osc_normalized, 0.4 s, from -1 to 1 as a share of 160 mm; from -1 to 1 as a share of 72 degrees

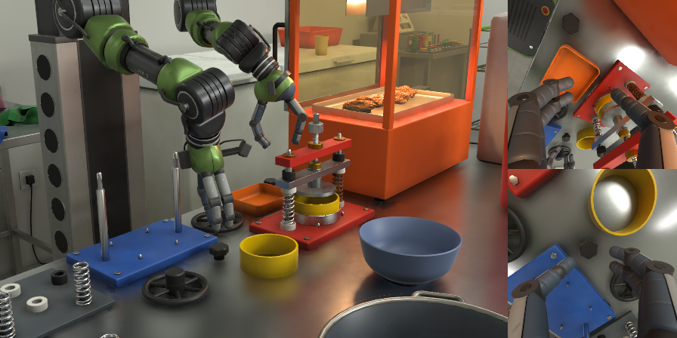R 536 -192 79, 19 3 -98, 87 -46 16, 46, tips 0 -32 146, 12 31 147, -12 30 147. L 427 123 147, 16 -1 -99, 85 51 14, 50, tips 0 34 145, 12 -33 146, -12 -33 147. Base. Camera 1282 -932 488, -63 72 -29, 75 66 0

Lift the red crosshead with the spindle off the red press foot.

[-0.118, 0.016, 0.212, -0.117, -0.043, 0.568, 0.28, 0.000, 0.000, 0.000, 0.000, 0.000, 0.000, 0.000, 0.000, 0.000, 0.483, -0.196, 0.516, 0.033, 0.004, -0.183, 0.20, 0.000, 0.000, 0.000, 0.000, 0.000, 0.000, 0.000, 0.000, 0.000, 0.000, 0.000, 0.000]
